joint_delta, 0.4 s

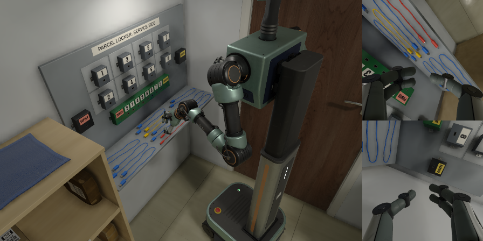R joints -22 20 129 3 -27 -8, 519 -266 1089, 97 9 -21, 15 40 90, 26, tips 0 -22 145, 12 21 147, -12 21 147. L joints -27 7 135 -8 -68 -27, 410 293 971, 64 18 -75, -68 58 -44, 24, tips 0 21 130, 12 -20 130, -12 -20 130. Torso joints 828. Base. Camera -457 916 1849, 59 -51 -62, -68 -73 -5

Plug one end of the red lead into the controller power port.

R500500500500500500501t500500500i500500500m500500500 L614454413496350583501t500500500i500500500m500500500 B500500500
